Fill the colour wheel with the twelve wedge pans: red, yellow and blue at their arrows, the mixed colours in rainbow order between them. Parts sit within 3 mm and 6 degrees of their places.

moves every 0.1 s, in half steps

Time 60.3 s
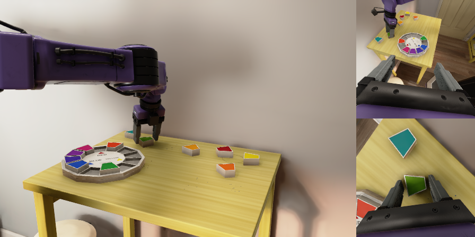C515 R473592511485595527588500548045e479520415 L377535472582556488479510403094e257497443

R500500500
hold
R500494500500500500495
R500486500
R500466500
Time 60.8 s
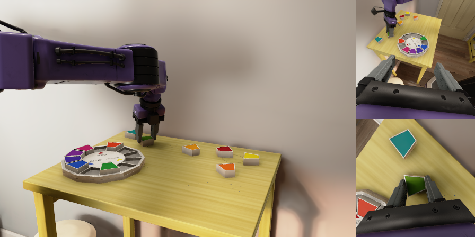C515 R473591512485595527588500548044e479519415 L377535472582556488479510403094e257497443

R499442498500498500500
R497428490500490500500
R493432473500474500500
R488450449498450501500
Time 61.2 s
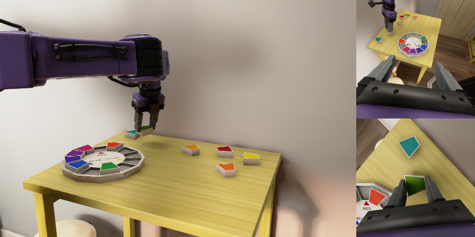C515 R472581509484595526584499555044e482515413 L377535472582556488479510403094e257497443

R482472421498424501500
R478488399498402501500e539492444
R475496384498388501500e536494441
R475500377498380501500e532498445
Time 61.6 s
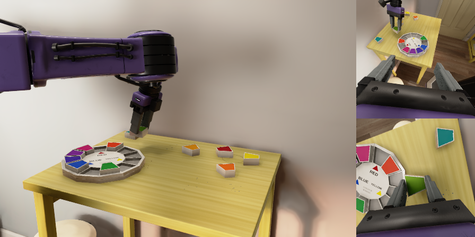C515 R469578493473595514544500590044e488513404 L377535472582556488479510403094e257497443

R475500374498378501500e528490447
R478502372498378501500
R478502372498378501500
R480504374498378501500
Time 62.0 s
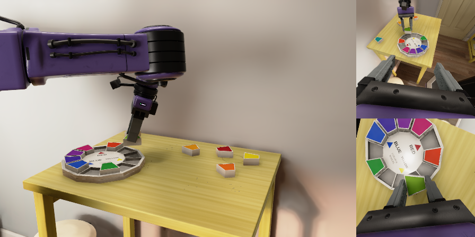C515 R466578473470595494477499597044e492511395 L377535472582556488479510403094e257497443

R482510377498380501500
R485516392498394501500
R490520411497414500500
R492518439497440500500
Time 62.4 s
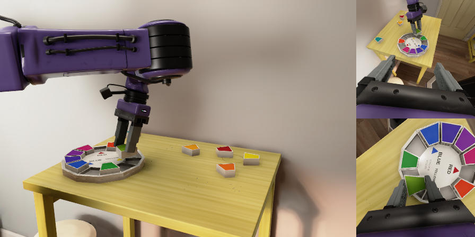C515 R463581456479595479428499570044e495509389 L377535472582556488479510403094e257497443

R497514465497464500500
hold
R499504496
hold
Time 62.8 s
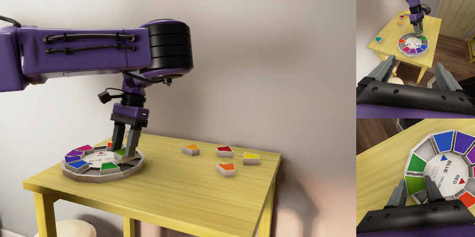C515 R463582453481595475421500561044e495509388 L377535472582556488479510403094e257497443

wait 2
R499504498
R500508497498500501500
R500512497
R500514497
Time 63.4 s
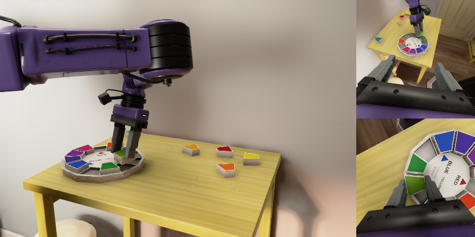C515 R463583453481595475421500561044e495509388 L377535472582556488479510403094e257497443

R499516498
R499516498
R499514498
R500514500
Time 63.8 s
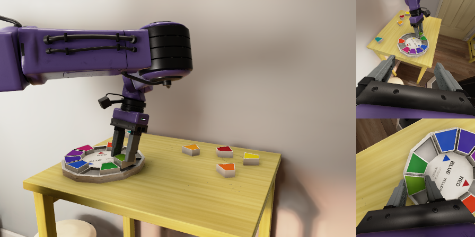C515 R463586452481595474421500561044e495510389 L377535472582556488480510403094e257497443

R500514500
R500514500
R500514500
R500514500
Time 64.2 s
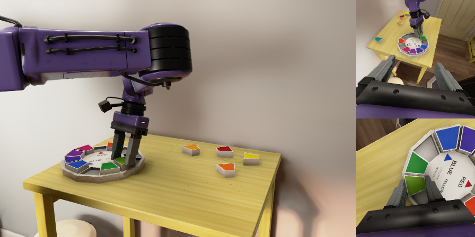C515 R463588452481595474421500561044e495510389 L377535472582556488479510403094e257497443

R500512500
hold
hold
hold
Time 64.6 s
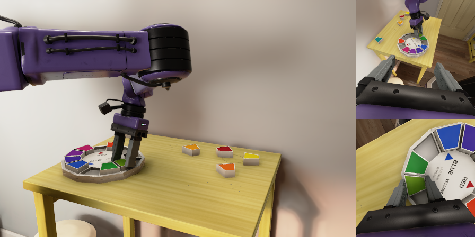C515 R463589453481595475421500561044e495511390 L377535472582556488479510403094e257497443

R500500500
hold
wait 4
R502500499500500500518
hold
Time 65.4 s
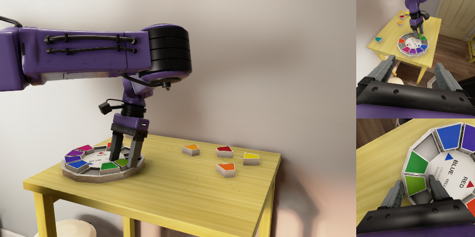C515 R463589452481595475421500561062e495511390 L377535472582556488479510403094e257497443

hold
hold
R500498500
R500494500
R500484500
